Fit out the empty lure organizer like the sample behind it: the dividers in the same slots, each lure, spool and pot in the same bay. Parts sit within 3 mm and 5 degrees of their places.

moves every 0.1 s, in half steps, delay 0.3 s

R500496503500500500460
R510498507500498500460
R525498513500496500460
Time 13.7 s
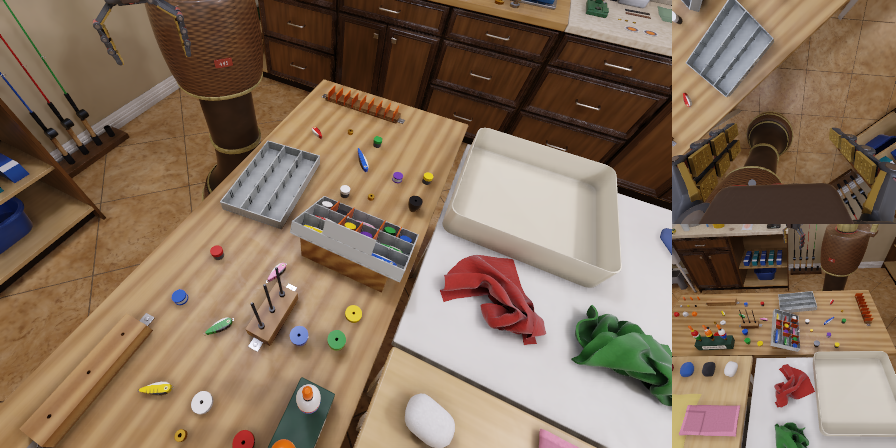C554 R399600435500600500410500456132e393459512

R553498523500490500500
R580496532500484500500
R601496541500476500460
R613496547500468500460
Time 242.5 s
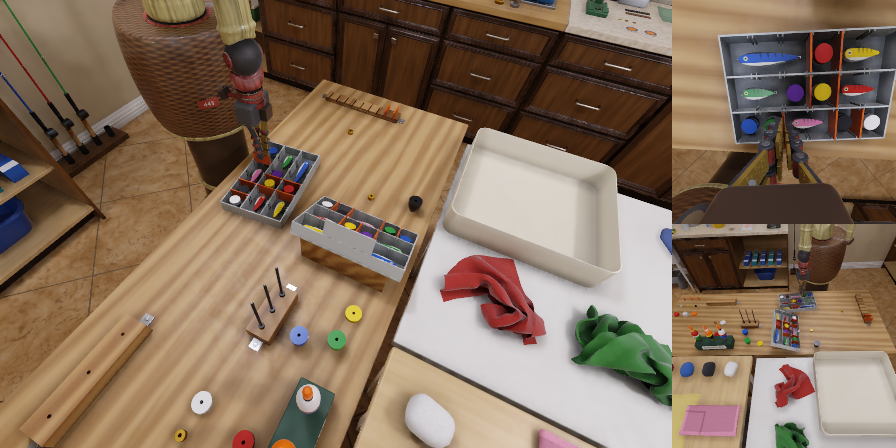C554 R453661427500600500466500406002e436491447

hold
R497484502
R497474502
R497476500
hold
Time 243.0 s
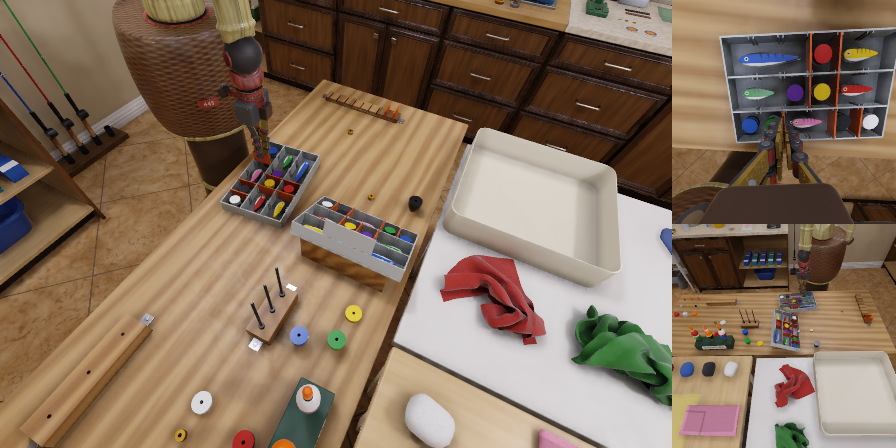C554 R453660427500600500466500406002e436490447

R497496500
hold
hold
R498498501
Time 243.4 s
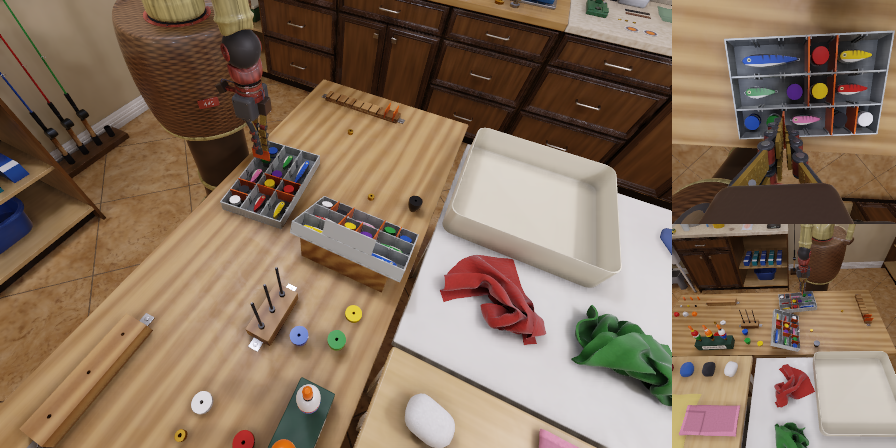C554 R453657427500600500466500406002e435488448

R498500501
R498504501
R497504500
R497506500
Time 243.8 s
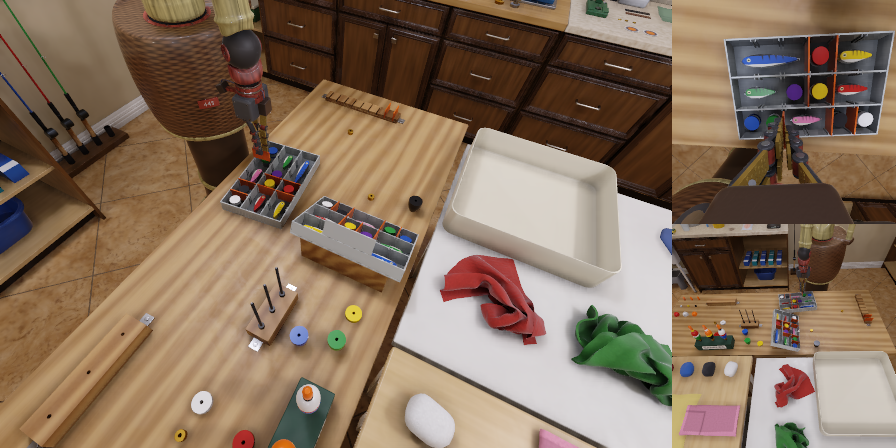C554 R453657427500600500466500406002e435488448

R496506501
R497508502
R497508502
R497508502
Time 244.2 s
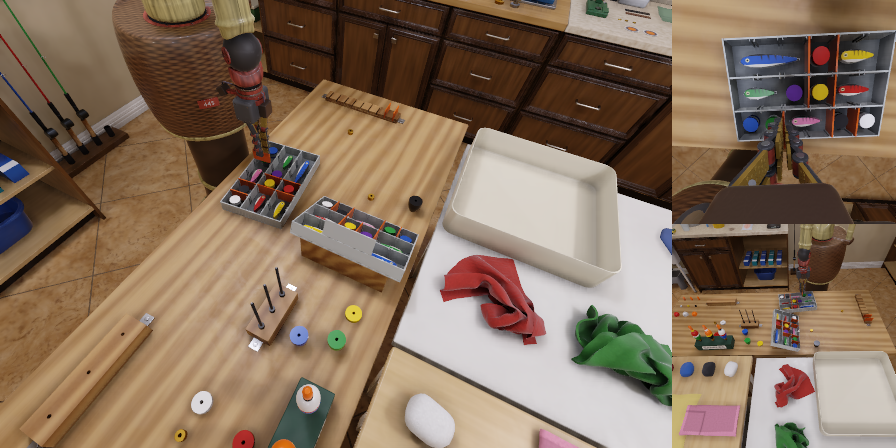C554 R453659427500600500466500406002e435489448

R497506502
R498506501
R498508501
R497508500
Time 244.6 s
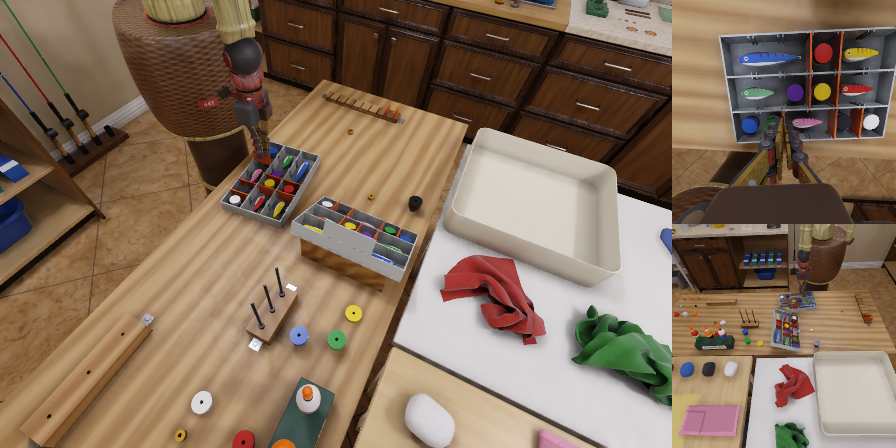C554 R453661427500600500466500406002e436491447

R496508501
R498506501
R498506501
R498506501
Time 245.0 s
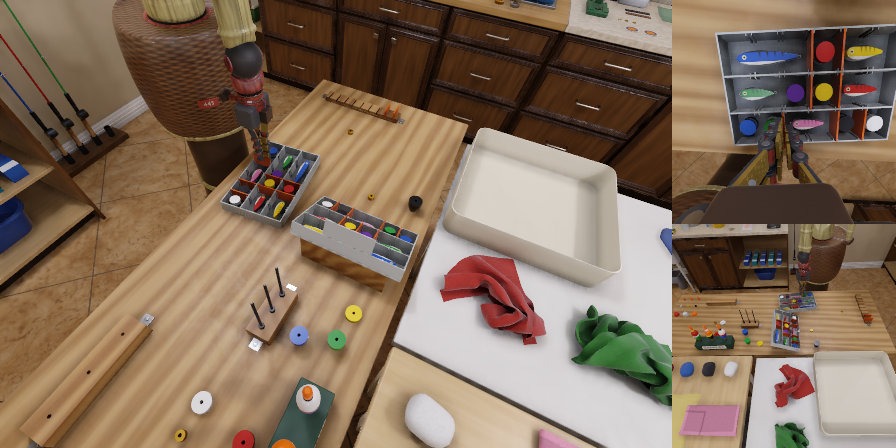C554 R453663427500600500466500406002e437492446

R496508501
R496506501500500500510
R498502501500500500507
hold
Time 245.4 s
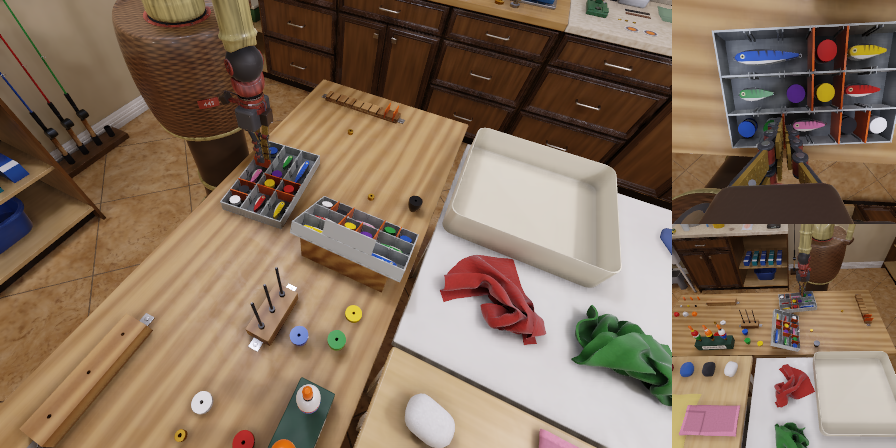C554 R453665427500600500466500406002e438494445

R498496501
hold
hold
hold
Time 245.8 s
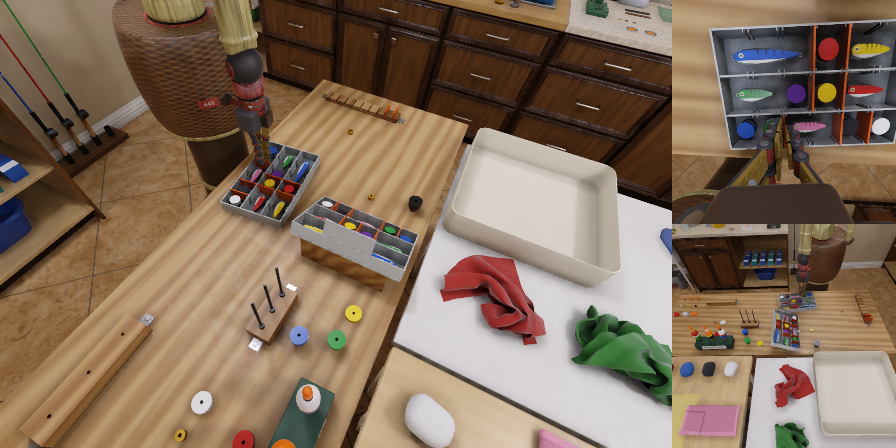C554 R453666427500600500466500406007e438495444

hold
hold
R498482501
R501468504
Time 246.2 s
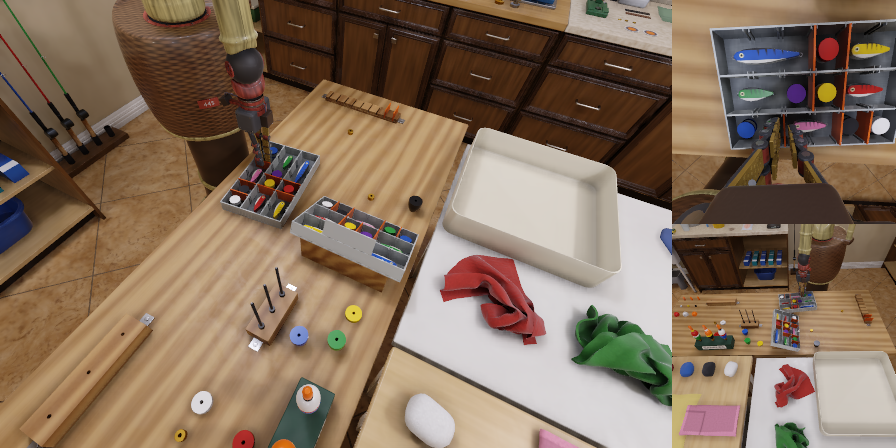C554 R453666427500600500466500406013e438495444

R518460517499496498500
R538466534500488500500
R566476550500480500500
R586484563500472500500
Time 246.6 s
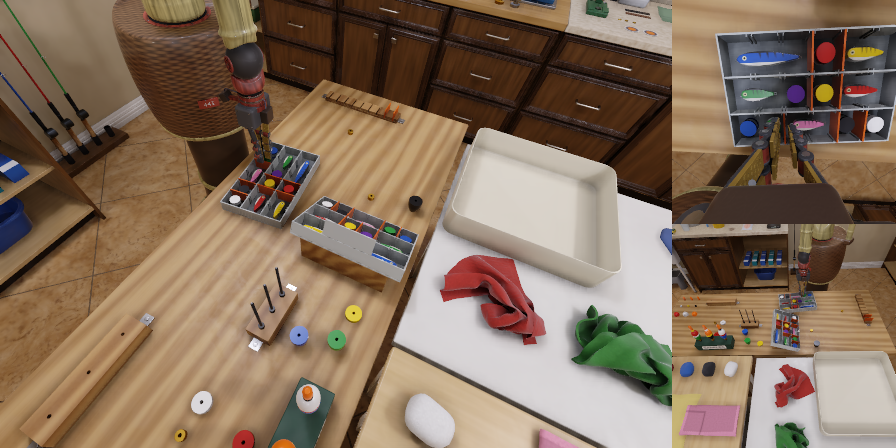C554 R453663427500600500466500406013e437493446

R594492571500466500500
R594494571502460499500
R592496571502458499500
R589496571502454499500
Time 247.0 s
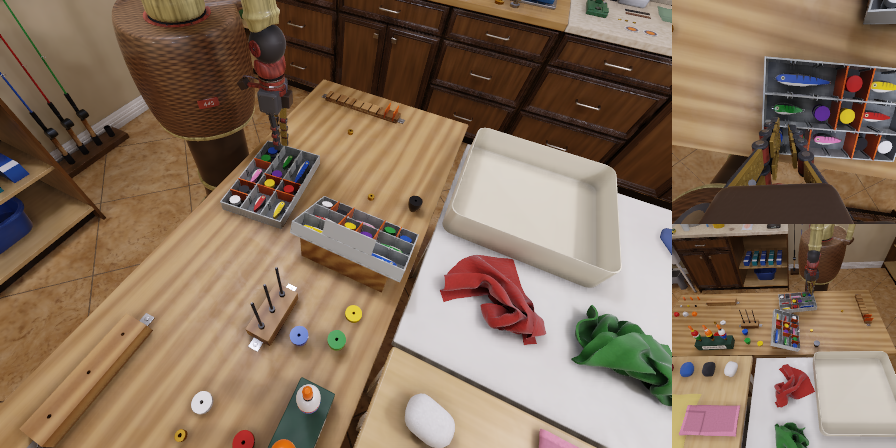C554 R468658438499600499481499402013e444489455

R589498571502452499500
R590498570503450498500
R592498568503450498500
R590498570502450499500
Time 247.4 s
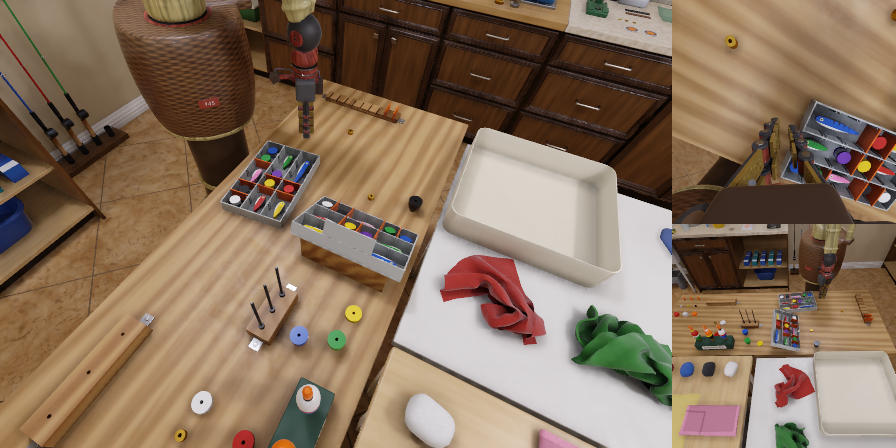C554 R487658452499600499512499401013e455490467

R590496570502450499500
R588498569502450499500
R589496568500450497500
R590498570502452499500
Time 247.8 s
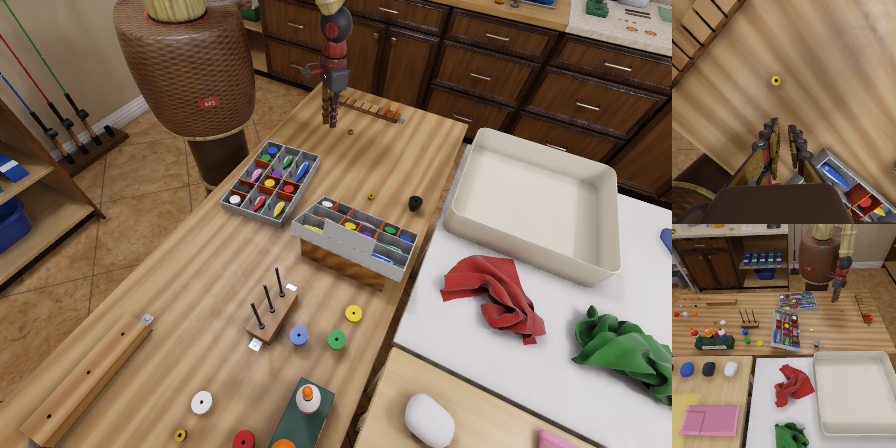C554 R506658466499600499545500411013e464493478

R593496570502456499500
R593498570502458499500
R594496571502462496500
R592498571503466498500
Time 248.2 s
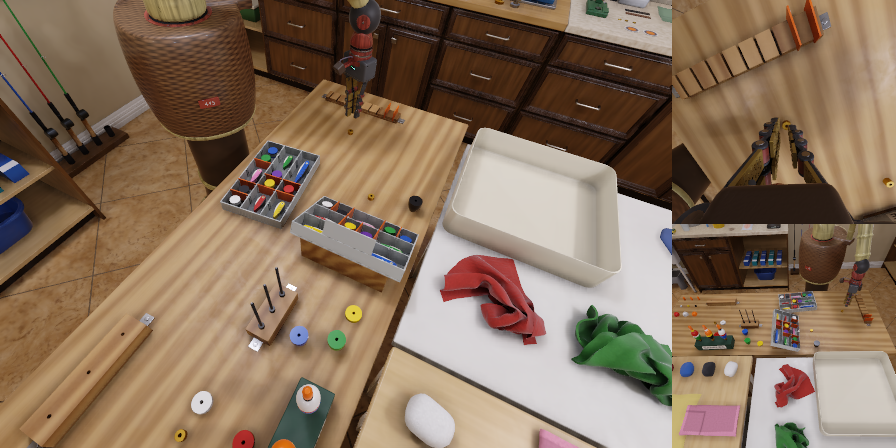C554 R525658480499600499572500431013e472497488

R581498564502474499500
R568502554500482497500
R549504538500492497500
R528504524
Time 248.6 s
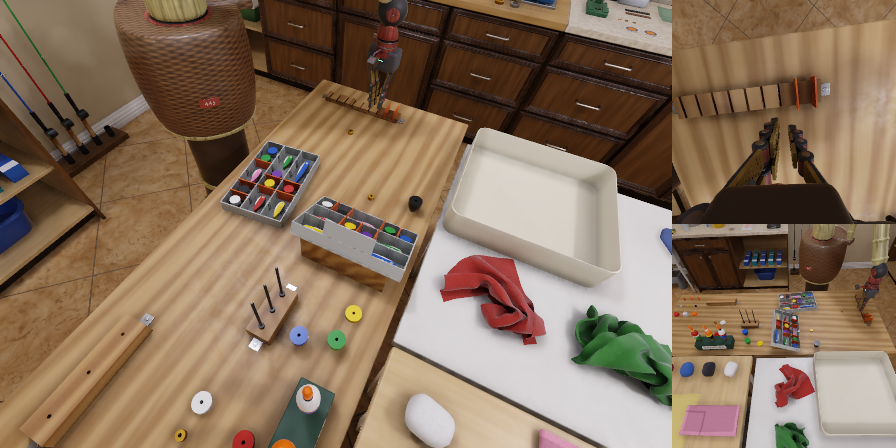C554 R544658494499600500588501452013e480504497

R513500510
hold
hold
hold
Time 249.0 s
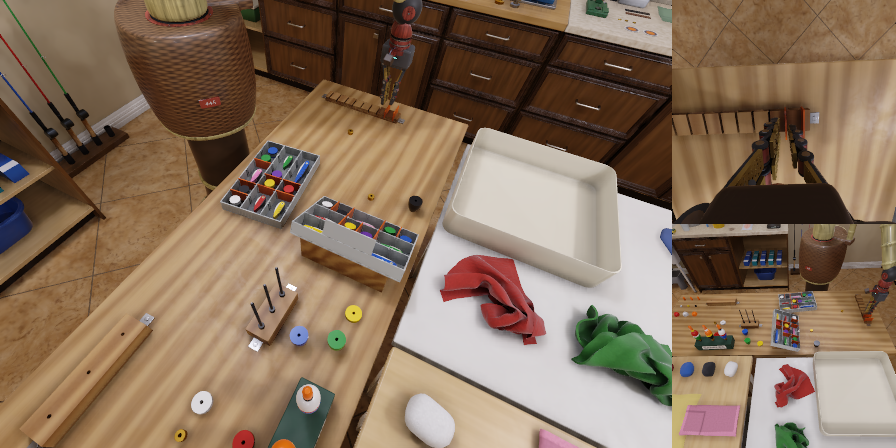C554 R553660502500600500590500457013e485510502

R496498501
hold
hold
R496496501
hold
